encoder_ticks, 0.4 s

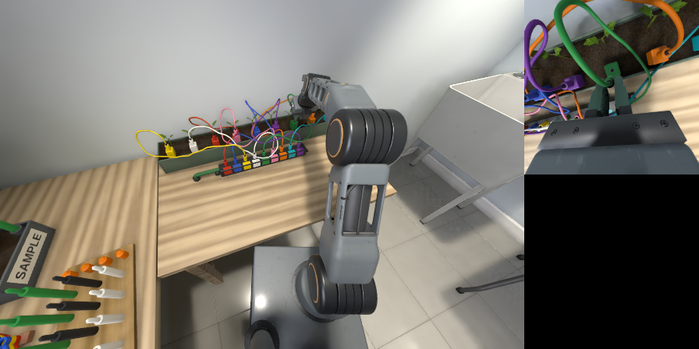R joints -1 30 79 9 42 -16, 671 25 163, 49 10 -86, 20 -98 0, 13. Torso joints 343. Base. Head 1 53. Camera 14 168 603, 60 1 -80, 2 -100 0
2042,2391,2942,2145,2525,1866,13,343,0,0,2048,2059,2650

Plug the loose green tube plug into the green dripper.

2039,2418,2923,2140,2521,1869,0,343,0,0,2048,2059,2650
